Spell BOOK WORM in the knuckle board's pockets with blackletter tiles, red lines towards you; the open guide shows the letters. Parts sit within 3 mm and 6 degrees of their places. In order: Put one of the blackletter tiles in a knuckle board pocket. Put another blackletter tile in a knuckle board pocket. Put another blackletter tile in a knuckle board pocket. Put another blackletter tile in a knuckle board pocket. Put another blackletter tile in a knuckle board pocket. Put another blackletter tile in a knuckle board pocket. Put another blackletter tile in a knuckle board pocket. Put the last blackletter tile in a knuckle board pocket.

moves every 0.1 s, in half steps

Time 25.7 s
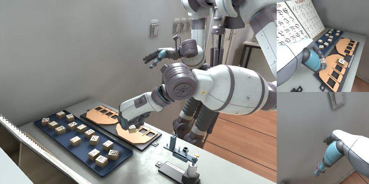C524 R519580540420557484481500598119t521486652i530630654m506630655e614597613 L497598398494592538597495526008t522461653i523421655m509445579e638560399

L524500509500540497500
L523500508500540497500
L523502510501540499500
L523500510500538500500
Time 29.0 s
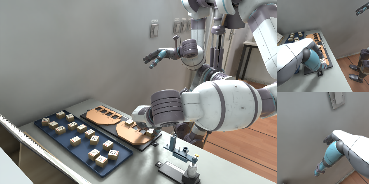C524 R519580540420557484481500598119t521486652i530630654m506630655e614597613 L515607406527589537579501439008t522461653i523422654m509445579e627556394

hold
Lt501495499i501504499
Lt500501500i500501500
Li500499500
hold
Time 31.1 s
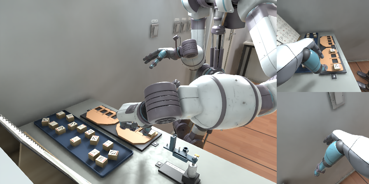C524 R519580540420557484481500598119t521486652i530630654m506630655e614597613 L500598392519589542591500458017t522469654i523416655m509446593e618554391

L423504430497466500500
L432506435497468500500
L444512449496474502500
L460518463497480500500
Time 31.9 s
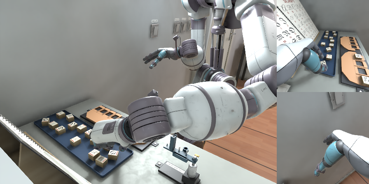C524 R519580540420557484481500598119t521486652i530630654m506630655e614597613 L483603376508589545599500484017t522469654i523416655m509446593e605555393

hold
hold
L500508500
L499518501
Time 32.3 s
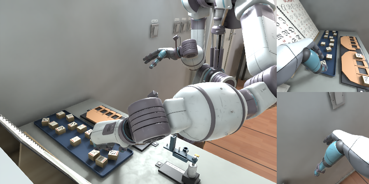C524 R519580540420557484481500598119t521486652i530630654m506630655e614597613 L483604376508589545599500484017t522469654i523416655m509446593e605555393

L499524501500500503500
L499524501
L500520500
L500514500
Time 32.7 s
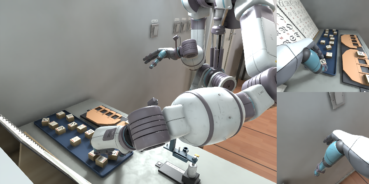C524 R519580540420557484481500598119t521486652i530630654m506630655e614597613 L483608376506589545599501484017t522469654i523416655m509446593e605557395

L500508500
L500504500
hold
Lt499495499i500502500
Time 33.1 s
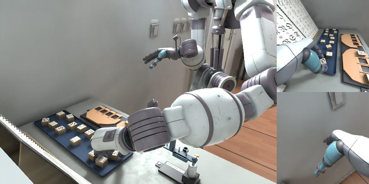C524 R519580540420557484481500598119t521486652i530630654m506630655e614597613 L483609376506589545599501484017t522469654i523416655m509446593e604557395

Lt500494499i501504500
Lt500494500
Lt500501500i500499500
Lt500497499i500503499m500500499
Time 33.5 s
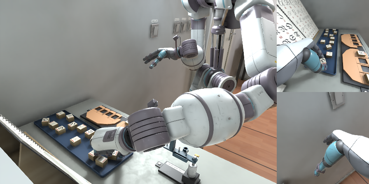C524 R519580540420557484481500598119t521486652i530630654m506630655e614597613 L483609376506589545599501484014t521466653i523417655m509446593e604557395

Lt501493498i501508498m500500496
Lt501490498i501510498
Lm500500496
L500494500i501509498m500500496
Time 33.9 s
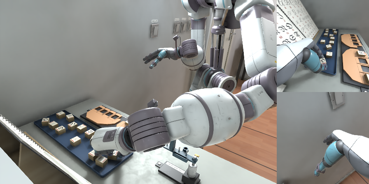C524 R519580540420557484481500598119t521486652i530630654m506630655e614597613 L483609376506589545599501484011t521464653i523419654m509446588e604557395

L500482500t501491498m500500496
L502468504500498500500m500500496
L505460510499494499500m500500496
L511462518499486499500
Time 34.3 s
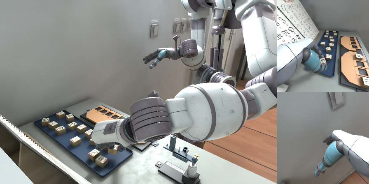C524 R519580540420557484481500598119t521486652i530630654m506630655e614597613 L483604377506589544599501486011t521464653i523419654m509446584e607556393

L515468525499480499500m500500496
L520478535499472499500
L523482543497468497500
L526488548497464497500m500498498
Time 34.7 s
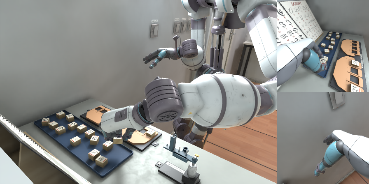C524 R519580540420557484481500598119t521486652i530630654m506630655e614597613 L486599383500590543600499504011t521464653i523419654m509446580e620556393

L526494551497462497500
L526498551497462497500
L525498553497462497500
L523500551500464497500
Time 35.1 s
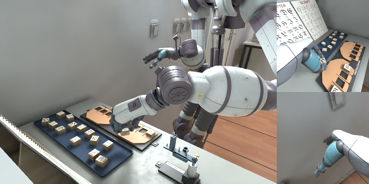C524 R519580540420557484481500598119t521486652i530630654m506630655e614597613 L492598395489591539594497533012t521464653i523419654m509444578e635556395

L523500551500464497500
L525500550498462496500
L523502551498462496500
L523504551498464496500
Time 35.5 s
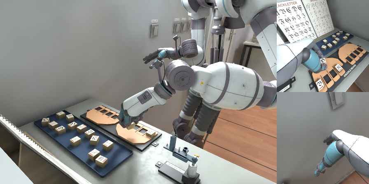C524 R519580540420557484481500598119t521486652i530630654m506630655e614597613 L496598405481592535582495556012t521464653i523419654m509444578e642563403

L523506551500464494500
L522508547500466494500
L520512543500470494500
L516518536498476496500
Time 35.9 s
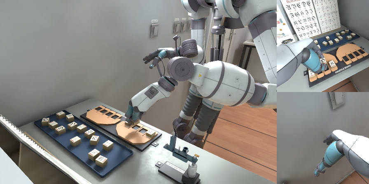C524 R519580540420557484481500598119t521486652i530630654m506630655e614597613 L501599414476592530567493574012t521464653i523419654m509444578e645573414

L511522526498480496500
L506524517500488497500
L503522508
L501518501
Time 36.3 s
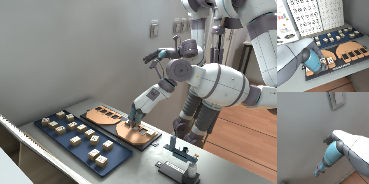C524 R519580540420557484481500598119t521486652i530630654m506630655e614597613 L502604416475593528562493578012t521464653i523419654m509444578e645577421

hold
hold
hold
L500502500497496500500
L501504501496492499500
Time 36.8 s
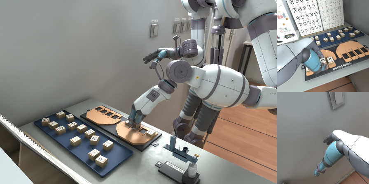C524 R519580540420557484481500598119t521486652i530630654m506630655e614597613 L502604416475593527561493579012t521464653i523419654m509444578e645578421

L500506503
L499506501497498500500
L497506500499500501500
L496506499500500503500
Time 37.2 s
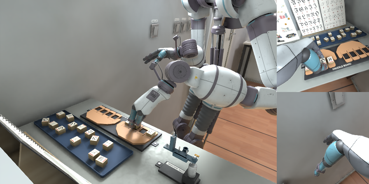C524 R519580540420557484481500598119t521486652i530630654m506630655e614597613 L502606417475593525559495581012t521464653i523419654m509444578e645579423

L496504499500500506500
L499504499500500508500
L501504499501500514500
L504506498502500515500
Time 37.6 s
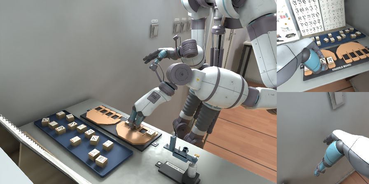C524 R519580540420557484481500598119t521486652i530630654m506630655e614597613 L501606416470592525559498581013t521465653i523419654m509444578e648580425

L506506500502500515500e533500520
L506504500500500511500
hold
L501504501500498503500
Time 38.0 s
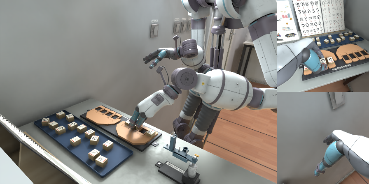C524 R519580540420557484481500598119t521486652i530630654m506630655e614597613 L502607416463589526559502580013t522465653i523419654m509444578e653580428

L500504500
hold
hold
Lt500495499i501504499
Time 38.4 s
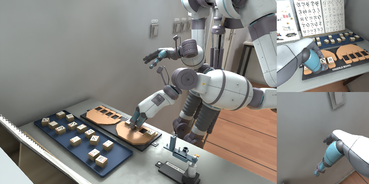C524 R519580540420557484481500598119t521486652i530630654m506630655e614597613 L502607416462589526559502581013t522464653i523419654m509444578e653580429

Lt499500500i500500501
Lt500501500i500499500
hold
Lt500502500i500500499
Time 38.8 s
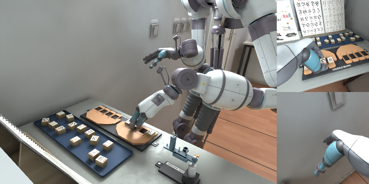C524 R519580540420557484481500598119t521486652i530630654m506630655e614597613 L502607416462589526559502581014t522465653i523417655m509444578e653580429

Lt500502500i500499499
Lt499505500i499497499
Lt499506500i499497500
Lt499506500
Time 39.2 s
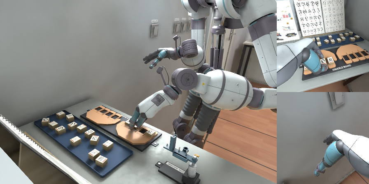C524 R519580540420557484481500598119t521486652i530630654m506630655e614597613 L502607416462589526559502581018t522468652i522414654m509444578e653580429

Lt499506501i500500501
L500496503i500501500
L500484503
L494472500500502500500m500501503
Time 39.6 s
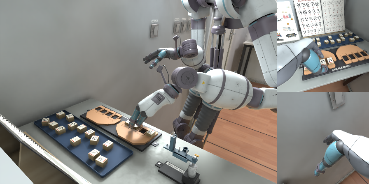C524 R519580540420557484481500598119t521486652i530630654m506630655e614597613 L502605416462589526559502581023t521472653i523415654m509444578e653580429

L484466499501504501500t500499500i500499500m500502508
L466470501503508503500t500497499i500500501m499502514
L443476502503512503500t500493499i500504500m499501509
L419482502504518504500t500498500i500501500m500499507e430490455
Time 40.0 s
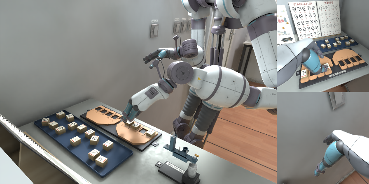C524 R519580540419557484481500598119t521486652i530630654m506630655e614597613 L494599417462588530564502577017t521468653i523416655m508446591e646579424

L401490501507522507500e417488451
L391496503509524508500i500498500
L387502505509526508500
L384498505509526508500
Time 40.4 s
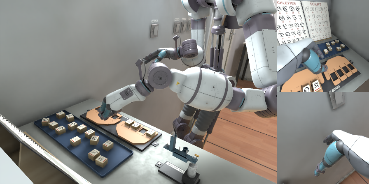C524 R519580540419557484481500598119t521486652i530630654m506630655e614597613 L472598418464584541576501565019t521469653i523415655m509445593e628577415

L385500503509526508500
L384502505510526507500
L383502503510526507500
L383500503510524507500
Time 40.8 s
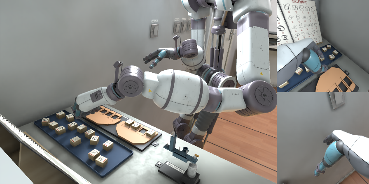C524 R519580540419557484481500598119t521486652i530630654m506630655e614597613 L452598419469580551586500551019t521470653i523414655m509445593e605573410

L384502505510524507500
L384502505510524507500
L383502506512524505500
L387506505510524504500
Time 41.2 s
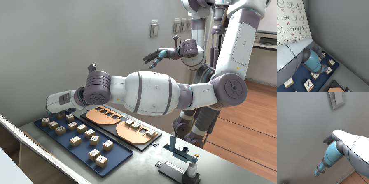C524 R519580540419557484481500598119t521486652i530630654m506630655e614597613 L426598421478574563594500534019t521470653i523414655m509445593e579568413

L397508506509522502500
L417512505506516503500
L439516504504512504500
L465520503501506501500
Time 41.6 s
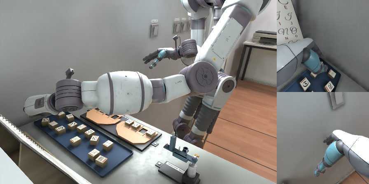C524 R519580540420557484481500598119t521486652i530630654m506630655e614597613 L410601421484571569598500522019t521470653i523414655m509445593e555560420

L485520502500502500500
L496514499
L500508500
hold
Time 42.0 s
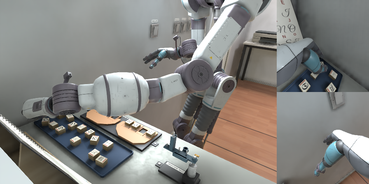C524 R519580540420557484481500598119t521486652i530630654m506630655e614597613 L409603422485571569598500522019t521470653i523414655m509445593e551559422

hold
L500502500
hold
L500510500
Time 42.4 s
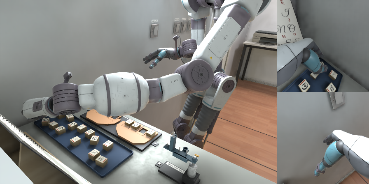C524 R519580540420557484481500598119t521486652i530630654m506630655e614597613 L409603422485571569598500522019t521470653i523414655m509445593e551559422

L500516500
L499524501
L500524500
L500522500
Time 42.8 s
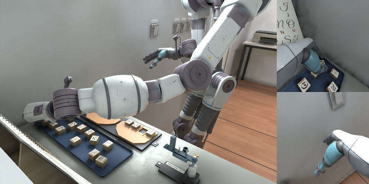C524 R519580540420557484481500598119t521486652i530630654m506630655e614597613 L409608422485571569598500522019t521470653i523414655m509445593e550559424

L500516500
L500508500
L500504500
hold
Lt500496500i500503500
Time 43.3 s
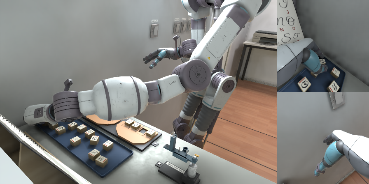C524 R519580540420557484481500598119t521486652i530630654m506630655e614597613 L409610422485571569598500522019t521470653i523414655m509445593e550559424

Lt500495500i500505500
Lt500495500
Lt500496500i501505500
Lt500496500i501505500
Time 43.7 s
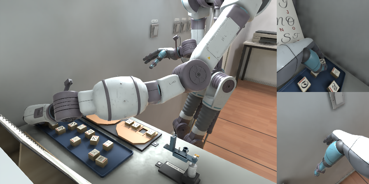C524 R519580540420557484481500598119t521486652i530630654m506630655e614597613 L409610422485571569598500522012t522464653i523419655m509445593e550559424

Lt500496500
Lt500499500i500501500
Lt500495498i500505498m500500498
Lt501492497i501509497m500501496
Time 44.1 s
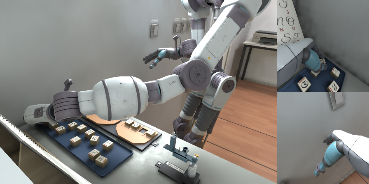C524 R519580540420557484481500598119t521486652i530630654m506630655e614597613 L409610422485571569598500522009t522463653i523421655m509445593e550559424

Lt501490497i502510497
L500492500i501509498m500500496
L500480500m500500496
L504466501500496500500m500500496
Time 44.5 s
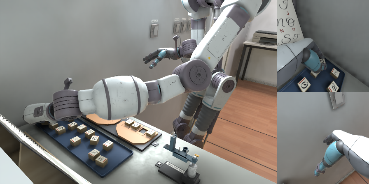C524 R519580540420557484481500598119t521486652i530630654m506630655e614597613 L409608422485571569598500522008t522462653i523422655m509446588e550559424

L510460501500492500500m500500496
L519464503500486500500
L524468506500478500500m500500496
L533478509499470499500
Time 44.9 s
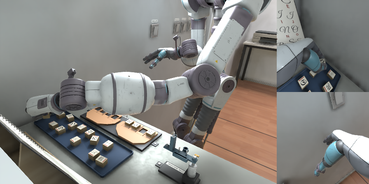C524 R519580540420557484481500598119t521486652i530630654m506630655e614597613 L411601422480571567596500529008t522462653i523422655m509445584e560564420

L539484511499464499500m500500496
L543490515501462499500
L542494517501462499500
L542496514501462499500m500499499
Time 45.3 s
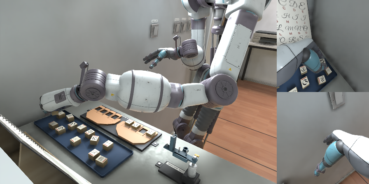C524 R519580540420557484481500598119t521486652i530630654m506630655e614597613 L420598424463572559584499555008t522462653i523422655m509445580e576572419

L540500515500460497500
L542502517500460497500
L540502518500460497500
L540502515500460497500
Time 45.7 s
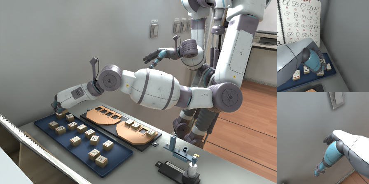C524 R519580540420557484481500598119t521486652i530630654m506630655e614597613 L427598427449572546566498575008t522462653i523422655m509445579e586582429

L537502515500460497500
L537502515500460497500
L539502517500460497500
L539504517500460494500
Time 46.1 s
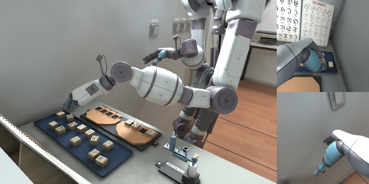C524 R519580540420557484481500598119t521486652i530630654m506630655e614597613 L435597429439573531542497591008t522462653i523422655m509445579e591591445

L538504518500460494500e504524572
L536504517501460496500e505514548
L536506517500460497500e504508528
L536506517501460496500e499506518
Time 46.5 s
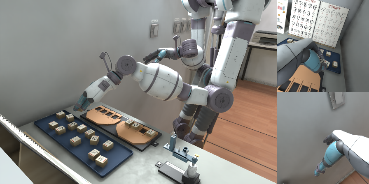C524 R519580540420557484481500598119t521486652i530630654m506630655e614597613 L443597431434574514516496599008t522462653i523422655m509445579e593595456

L535504518501460496500e493502513
L533502517501460496500e488500510
L532502518501462496500e483498506
L533506517503462494500e480498504
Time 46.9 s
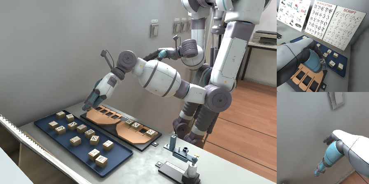C524 R519580540420557484481500598119t521486652i530630654m506630655e614597613 L450597434433574496488495599008t522462653i523422655m509445579e592596458

L533504517503460494500e475494501
L533502517501460496500e472496512
L532504516501460496500e472500534
L533506517504462496500e471504549
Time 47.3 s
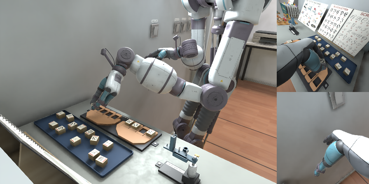C524 R519580540420557484481500598119t521486652i530630654m506630655e614597613 L458598436437575479461494592008t522462653i523422655m509445579e588595461

L532502518504462496500e470504554
L532504518503460494500e470502554
L530508517501460496500e468498552
L527510514503462497500e472498548
